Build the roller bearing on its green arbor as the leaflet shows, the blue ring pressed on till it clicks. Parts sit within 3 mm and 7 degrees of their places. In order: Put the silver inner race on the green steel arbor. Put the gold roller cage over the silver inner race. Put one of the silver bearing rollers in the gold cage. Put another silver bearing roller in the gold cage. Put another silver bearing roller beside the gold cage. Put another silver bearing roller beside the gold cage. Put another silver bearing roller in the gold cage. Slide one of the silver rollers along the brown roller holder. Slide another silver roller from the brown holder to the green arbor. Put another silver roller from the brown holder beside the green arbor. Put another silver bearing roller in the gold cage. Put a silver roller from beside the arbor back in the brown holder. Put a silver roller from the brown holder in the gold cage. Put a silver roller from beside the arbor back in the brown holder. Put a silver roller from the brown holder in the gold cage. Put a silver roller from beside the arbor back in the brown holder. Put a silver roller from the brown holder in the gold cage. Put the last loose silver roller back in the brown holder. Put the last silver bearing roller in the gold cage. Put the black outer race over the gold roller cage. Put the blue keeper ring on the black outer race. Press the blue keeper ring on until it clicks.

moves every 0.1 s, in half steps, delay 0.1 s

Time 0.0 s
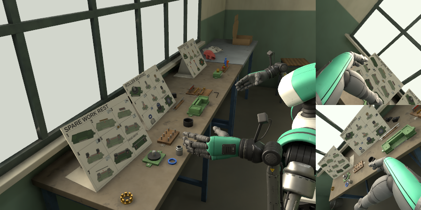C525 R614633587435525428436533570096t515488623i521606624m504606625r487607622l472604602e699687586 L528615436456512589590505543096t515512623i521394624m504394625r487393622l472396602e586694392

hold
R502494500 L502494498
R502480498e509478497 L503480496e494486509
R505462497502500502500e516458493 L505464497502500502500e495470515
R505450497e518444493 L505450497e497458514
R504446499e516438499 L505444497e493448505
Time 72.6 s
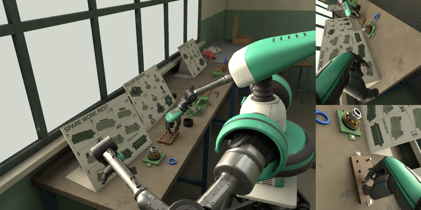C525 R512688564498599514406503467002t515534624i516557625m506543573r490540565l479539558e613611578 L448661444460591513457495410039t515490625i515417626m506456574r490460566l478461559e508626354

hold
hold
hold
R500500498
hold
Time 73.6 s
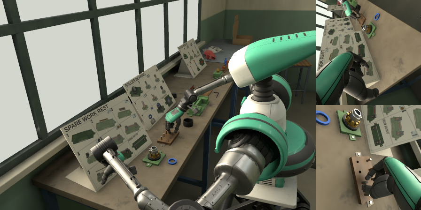C525 R512688563498599514406503467003t515533625i516560625m506543574r490540566l479539560e613611578 L448661444460591513457495410039t515490625i515417626m506456574r490460566l478461559e508626354

Rt500507500i500497501
hold
Rt500507499i500495500
Rt500502499i501494499
Rt500506498i501493498m500500499r500500499l500500499
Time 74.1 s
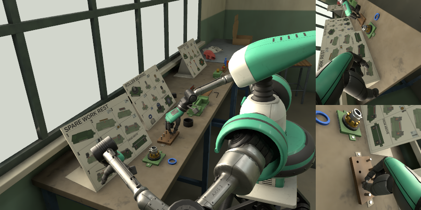C525 R512688563498599514406503467000t515539625i516557626m506543574r490540566l479539560e613611578 L448661444460591513457495410039t515490625i515417626m506456574r490460566l478461559e508626354

Ri501494498m500500497r500500497l500500498
Rt501507498l501500497
Rm500500497r500500497
Rm500500497r500501498l500501498
hold
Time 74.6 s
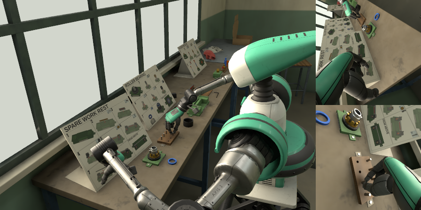C525 R512688563498599514406503467000t514539624i516556626m506544570r490540562l479539556e613611578 L448661444460591513457495410039t515490625i515417626m506456574r490460566l478461559e508626354

hold
hold
hold
R500496498
R500494498
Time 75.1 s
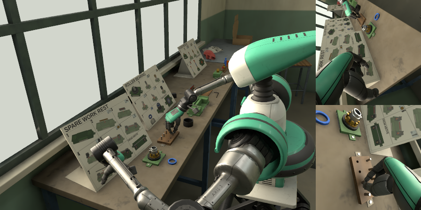C525 R512688563498599514406503467000t514540624i516556626m506544569r490541562l478540556e613611578 L448661444460591513457495410039t515490625i515417626m506456574r490460566l478461559e508626354

R500492500
R500494498
hold
hold
Rt503503499i500498499r500500499
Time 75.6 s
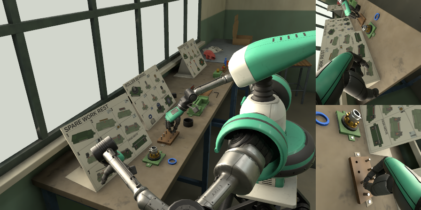C525 R511687563498599514406503467000t514541624i516554625m506544569r490541562l478540556e614611578 L448661444460591513457494410039t515490625i515417626m506456574r490460566l478461559e508626354

Rt501501500i500499500
Rt500499500i500501500r500500501
Rt500499500i500501500r500500501
Rt501498500i500502500
Rt501498500i500503500
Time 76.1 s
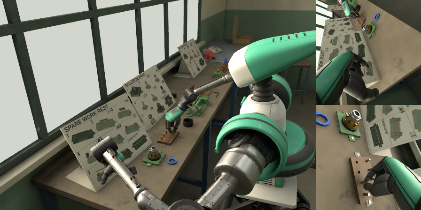C525 R512687563498599514406503467000t513539624i516556625m506544569r490541562l478540556e614611578 L448661444460591513457495410039t515490625i515417626m506456574r490460566l478461559e508626354

Rt501493500i499506500m500500501l500500501
Rt501492500m500500502r500500502l500500502
Rt501494500m500499503
Rt501498500m500499503r500500502l500500502
Rm500500502r500500502
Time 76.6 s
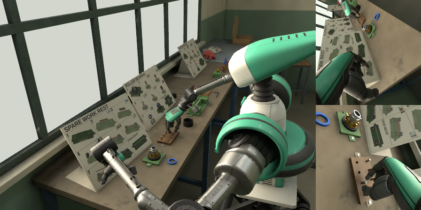C525 R512687563498599514406503467006t514531624i515562625m506543571r490541564l478540557e614611578 L448661444460591513457495410039t515490625i515417626m506456574r490460566l478461559e508626354

Rm500501502
hold
Rr500500501l501499501
hold
hold
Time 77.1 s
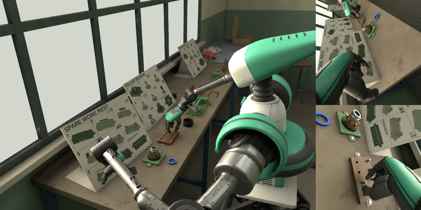C525 R512687563498599514406503467007t515531624i515562625m506544574r490541566l479539559e614611578 L448661444460591513457495410039t515490625i515417626m506456574r490460566l478461559e508626354

R502504500
R502506500
R500506500
R500502500
hold
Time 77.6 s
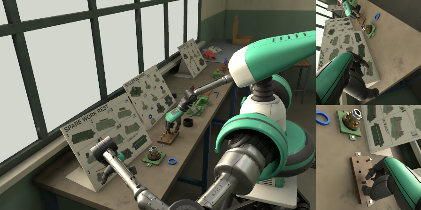C525 R512688563498599514406503467007t515531624i515562625m506544574r490541566l479539559e613611578 L448661444460591513457495410039t515490625i515417626m506456574r490460566l478461559e508626354

hold
hold
Rt500504500i500495500
hold
Rt501504500i501495500
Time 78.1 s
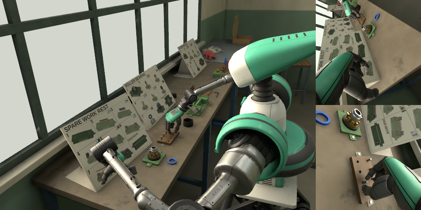C525 R512688563498599514406503467004t515533624i516560626m506544574r490541566l479539559e613611578 L448661444460591513457495410039t515490625i515417626m506456574r490460566l478461559e508626354

Rt500504500i500494500
Rt500504500i501495500
Rt500501500i500497500
Rt501504499i501495498m500500499r500500499l500500499
Rm500500497r500500497l500500498
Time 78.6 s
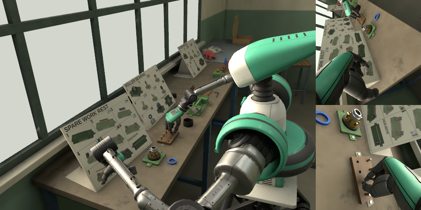C525 R512688563498599514406503467000t515536625i516555626m506544574r490541566l479539559e613611578 L448661444460591513457495410039t515490625i515417626m506456574r490460566l478461559e508626354

Rt500506498i501493498l500500497
Rm500500497r500500497
Rm500500497l500501498
Rt501505499r500501498
hold
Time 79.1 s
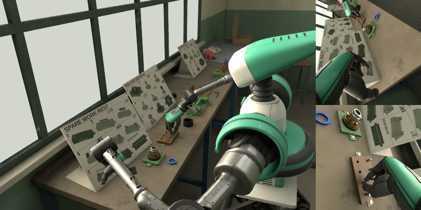C525 R512688563498599514406503467000t515536624i516554626m506544569r490541562l478540556e613611578 L448661444460591513457495410039t515490625i515417626m506456574r490460566l478461559e508626354

hold
R500498500
R500496500
R500494500
R500492500
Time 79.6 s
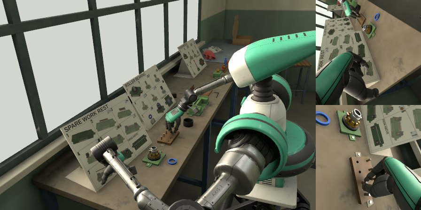C525 R512687563498599514406503467000t515536625i516554626m506544568r490541561l478540555e613611578 L448661444460591513457495410039t515490625i515417626m506456574r490460566l478461559e508626354

hold
hold
hold
R500490500
R500478500
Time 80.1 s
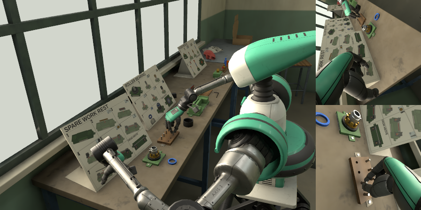C525 R512686563498599514406503467000t515536625i516554626m506544568r490541561l478540555e614611578 L448661444460591513457495410039t515490625i515417626m506456574r490460566l478461559e508626354

R498456498
R494442489
R473450458
R448470426500500502500e436478503
R434484407e414472501
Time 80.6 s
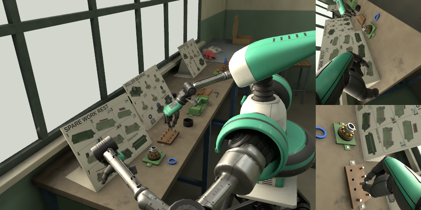C525 R506675555497599514406502467000t515536625i516554626m506544568r490541561l478540555e609608579 L448660444460591513457494410039t515490625i515417626m506456574r490460566l478461559e508626354

R431490400499500504500e404474493
R433494400499500506500e405482487
R434492403e406486481
R439498410497500506500e411490476
R447504421
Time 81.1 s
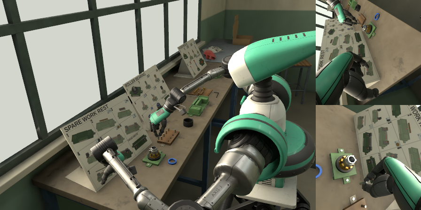C525 R488673529494599513406499466000t515536625i516554626m506544568r490541561l478540555e583603574 L448661444460591513457494410039t515490625i515417626m506456574r490460566l478461559e508626354

R467514449499500504500
R486526477
R497520495
hold
hold
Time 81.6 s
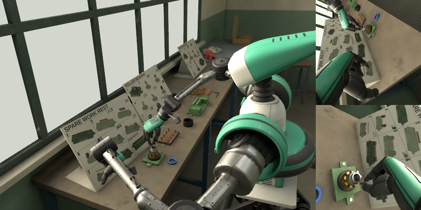C525 R483677522493599512406497466000t515536625i516554626m506544568r490541561l478540555e576604572 L448661444460591513457494410039t515490625i515417626m506456574r490460566l478461559e508626354

hold
R499502492502500500500
R501504486506500501500
R502506488
R501506494
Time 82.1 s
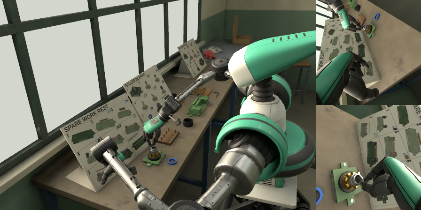C525 R483678520492599515406498466000t515536625i516554626m506544568r490541561l478540555e575605571 L448661444460591513457495410039t515490625i515417626m506456574r490460566l478461559e508626354

R500508500
R500508502
R502510502
R500508500t500504499
hold
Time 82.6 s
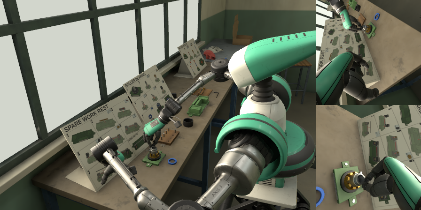C525 R484680520493599515406498466000t516539624i517551625m506544568r490541561l478540555e574606571 L448661444460591513457495410039t515490625i515417626m506456574r490460566l478461559e508626354

hold
hold
hold
hold
R500496500
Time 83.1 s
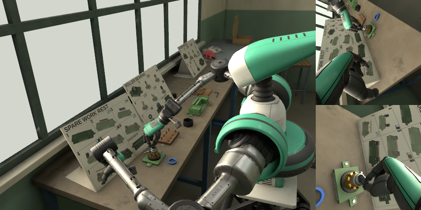C525 R483680520492599515406498466000t515539624i517551625m506544568r490541561l478540555e574606571 L448661444460591513457495410039t515490625i515417626m506456574r490460566l478461559e508626354

R500494502
R500490502t500501500i500500499m500500501r500500501
R500484502t500496500i499506500m500500504r500499503l500500502
R502474502t500493500i499510500m500500505r500499505
R504470509t500498500i500505500m500500504r500499503
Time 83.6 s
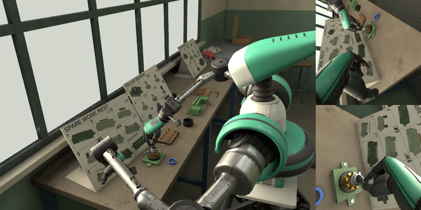C525 R483678520492599515406498466000t515537624i516554625m506544571r490541563l478540557e574605571 L448661444460591513457495410039t515490625i515417626m506456574r490460566l478461559e508626354

R521480532500500498500t500495500i499507500r500500502l500500502
R538494560
R551506578498500498500l501499502e577502526
R557512588499500496500
R557514588499500496500
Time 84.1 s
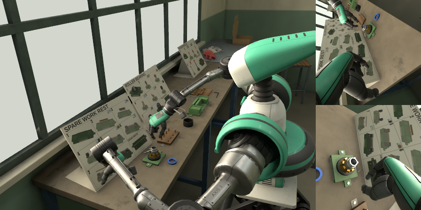C525 R493675536494599515406499466007t515531624i515563625m507544574r490540566l479539560e591604577 L448660444460591514457495410039t515490625i515417626m506456574r490460566l478461559e508626354

R557518588499500496500
R555516587499500496500
R555516587
R556516585501500496500
R554516583501500496500
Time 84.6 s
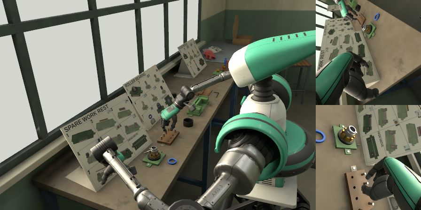C525 R507680557496599514406501467007t515531624i515563625m507544574r490540566l479539560e608609579 L448661444460591514457495410039t515490625i515417626m506456574r490460566l478461559e508626354

R543520567501500496500
R528526546
R514528523
R504528509
R500518502
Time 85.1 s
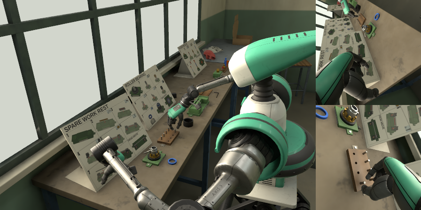C525 R515687571498599515406503467007t515531624i515563625m507544574r490540566l479539560e618612578 L448661444460591513457495410039t515490625i515417626m506456574r490460566l478461559e508626354

hold
hold
Rt500502500i500499500
hold
Rt500504499i500497499m500500498r500500498l500500498
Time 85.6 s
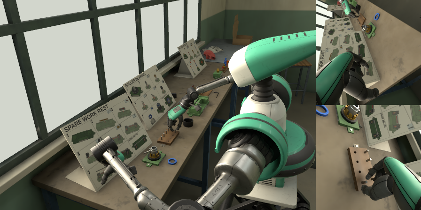C525 R515687571498599515406503467006t515532624i515562625m507544574r490540566l479539560e618612578 L448661444460591513457495410039t515490625i515417626m506456574r490460566l478461559e508626354

Rt500499500i500500501m499500500r499500500l500499500
Rt500503500i500498500m500500499r500500499l500500499
Rt500502500m500500498r500500498l500501498
Rt500499500m500500501r500500501l500500501
Rt500502499i501496499m500499500r500500499l501500500
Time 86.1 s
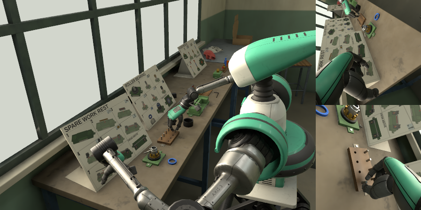C525 R515687571498599515406503467002t515535624i516560625m506544572r490540564l479540558e618612578 L448661444460591513457495410039t515490625i515417626m506456574r490460566l478461559e508626354

Rt500498501i500501501m500500502r500500502l500500502
Rt500499501r500500501
Rl500500501
hold
R500500498498500500500
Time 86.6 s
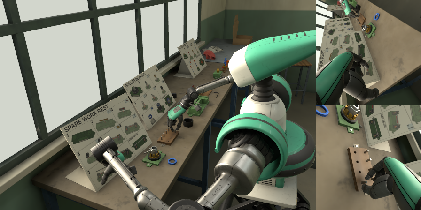C525 R515687571498599515406503467004t515533625i516560626m506544574r490540566l479539560e618612578 L448661444460591513457495410039t515490625i515417626m506456574r490460566l478461559e508626354

R500502498
hold
hold
hold
R502498500
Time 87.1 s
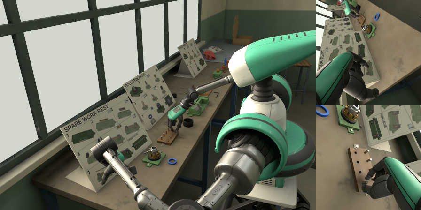C525 R515688570498599514406503467004t515533625i516560626m506544574r490540566l479539560e618612578 L448661444460591513457495410039t515490625i515417626m506456574r490460566l478461559e508626354

R502498500500500498500
hold
hold
hold
R500498500502500502500
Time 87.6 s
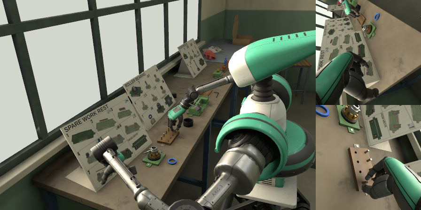C525 R515688570499599514406504467004t515533625i516560626m506544574r490540566l479539560e618612578 L448661444460591513457495410039t515490625i515417626m506456574r490460566l478461559e508626354

hold
hold
hold
hold
Rt500506500i501494500
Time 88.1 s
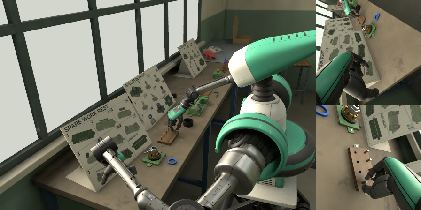C525 R515687570498599515406503467004t515533625i516560626m506544574r490540566l479539560e618612578 L448661444460591513457495410039t515490625i515417626m506456574r490460566l478461559e508626354

hold
Rt500506500i501493500
Rt500502499i500496499
Rt500505498i500494497m500500498r500500498l500500498
Rm500500497r500500497
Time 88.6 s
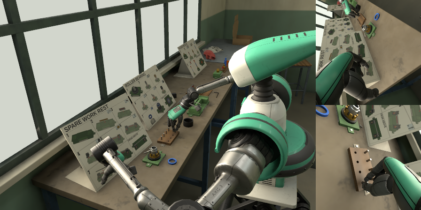C525 R515687570498599515406503467000t515538625i516555626m506544574r490540566l479539560e618612578 L448661444460591513457495410039t515490625i515417626m506456574r490460566l478461559e508626354

Rm500500497r500500497l500500497
Ri500498499m500500497r500500497
hold
Rm500500498r500501498l500501498
hold
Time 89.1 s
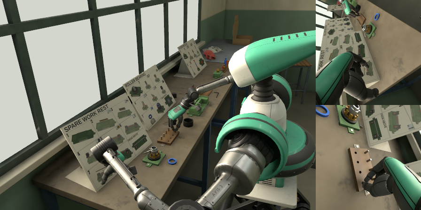C525 R515687570498599515406503467000t516539624i516554625m506544569r490540561l478540556e618612578 L448661444460591513457495410039t515490625i515417626m506456574r490460566l478461559e508626354

hold
hold
R500496502
R500494502
R500492502
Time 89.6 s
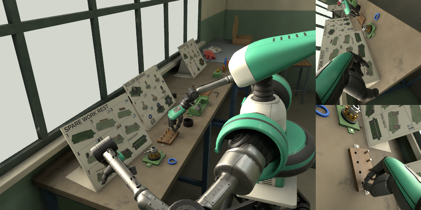C525 R515687570498599515406503467000t516539624i516554625m506544569r490541561l478540555e618612578 L448661444460591513457495410039t515490625i515417626m506456574r490460566l478461559e508626354

hold
hold
hold
Rt499501500i500499500
Rt500499500i500501500
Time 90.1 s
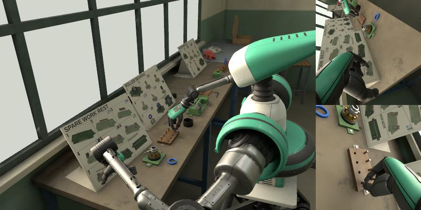C525 R515686570498599515406503467000t516540624i516554625m506544569r490541561l478540555e618612578 L448661444460591513457495410039t515490625i515417626m506456574r490460566l478461559e508626354

hold
Rt500498500i500502500
Rt500498500i500502500
Rt500497500i500503500
Rt500495500i499506500m500500502r500500502l500500502
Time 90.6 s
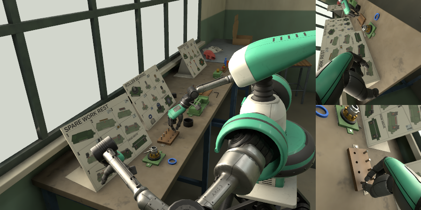C525 R515686570498599515406503467000t516537624i516556625m506544569r490541561l478540555e618612578 L448661444460591513457495410039t515490625i515417626m506456574r490460566l478461559e508626354

R500498500t500495500m500499503r500499503
Rm500499503r500499504
Rt499498500m500500502r500500502l500500502
Rm500500502r500500502
hold
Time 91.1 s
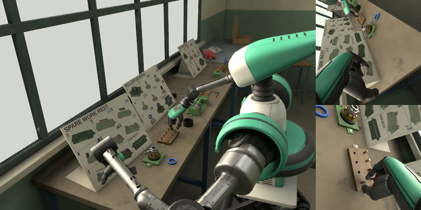C525 R515686571498599515406503467006t515532624i516562625m506543572r490540565l478540558e618612578 L448661444460591513457495410039t515490625i515417626m506456574r490460566l478461559e508626354

Rl501499502
Rm500500501
hold
hold
R500504500
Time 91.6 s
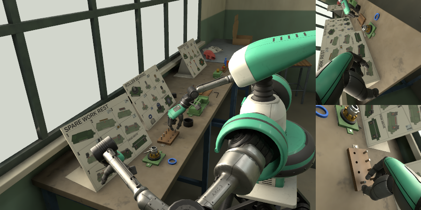C525 R515686570498599515406503467006t515532624i515562625m507543574r490540566l479539560e618612578 L448661444460591513457495410039t515490625i515417626m506456574r490460566l478461559e508626354

R500506500
R500508500
R500506500
R500504498
hold
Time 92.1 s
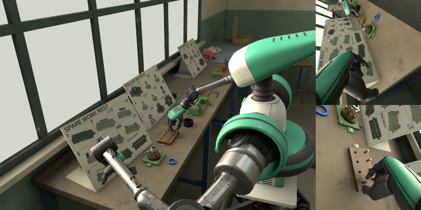C525 R515688570498599515406503467006t515532624i515562625m507543574r490540566l479539560e618613578 L448661444460591513457495410039t515490625i515417626m506456574r490460566l478461559e508626354

hold
hold
Rt500504500i500496500
hold
Rt500504500i500495500
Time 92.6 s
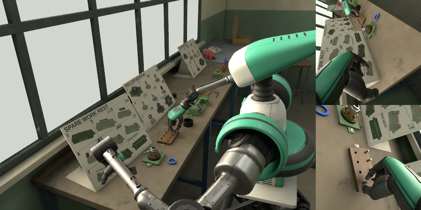C525 R515688570498599515406503467002t515534624i516559625m507543574r490540566l479539560e618613578 L448661444460591513457495410039t515490625i515417626m506456574r490460566l478461559e508626354

Rt500504500i500495500
Ri501495500
Rt500504500
Rt501503499i501496499m500500499l500500499
Rt501504498i501496498m500500497r500501498l500500498
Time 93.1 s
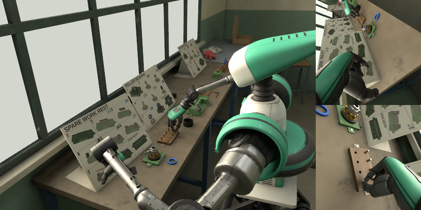C525 R515688570498599515406503467000t515537625i516556626m507543574r490540566l479539560e618613578 L448661444460591513457495410039t515490625i515417626m506456574r490460566l478461559e508626354

Rt501506498i501494498r500500497l500500497
Rm500500497
Rm500500497r499500497l500501498
R502500500
hold
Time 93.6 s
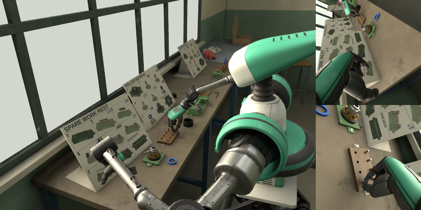C525 R515688570498599515406503467000t515537624i517555626m507543569r490540562l479540556e618613578 L448661444460591513457495410039t515490625i515417626m506456574r490460566l478461559e508626354

hold
R500498500
R500496500
R500494500
R500492500
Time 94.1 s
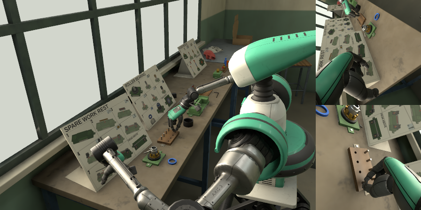C525 R515687570498599515406503467000t515537624i517556626m507543569r490540561l478540556e618613578 L448661444460591513457495410039t515490625i515417626m506456574r490460566l478461559e508626354

hold
hold
hold
R500490500
R500480500
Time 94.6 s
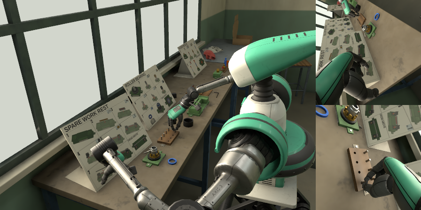C525 R515687570498599515406503467000t515537624i517556626m507543569r490540561l478540556e618612578 L448661444460591513457495410039t515490625i515417626m506456574r490460566l478461559e508626354

R500460498
R496446491e506486501
R478450464e483480503
R457464433500500502500e454476506
R442480414
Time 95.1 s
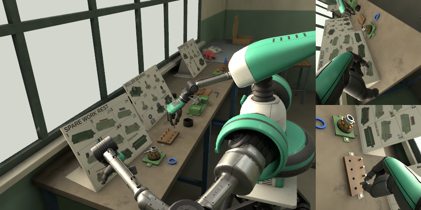C525 R511675563498599514406503467000t515537624i517555626m507543569r490540561l478540556e615609578 L448660444460591513457494410039t515490625i515417626m506456574r490460566l478461559e508626354

R438490405499500504500
R438496403
R438496403497500506500
R438494403e407484485
R440496406499500504500e408482479
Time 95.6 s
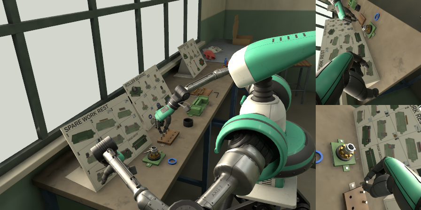C525 R496674540495599513406500467000t515537624i517555626m507543569r490540561l478540556e597605578 L448661444460591513457494410039t515490625i515417626m506456574r490460566l478461559e508626354

R444498415499500506500
R454506429
R471516456
R487522479
R499518496
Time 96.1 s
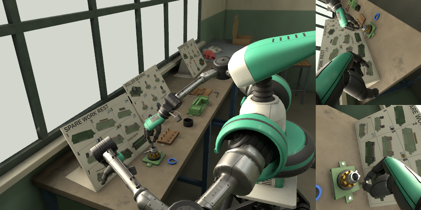C525 R484676522493599512406498467000t515537624i517555626m507543569r490540561l478540556e577603572 L448661444460591513457495410039t515490625i515417626m506456574r490460566l478461559e508626354

hold
hold
hold
R498504498484500485500
R497508495472498473500
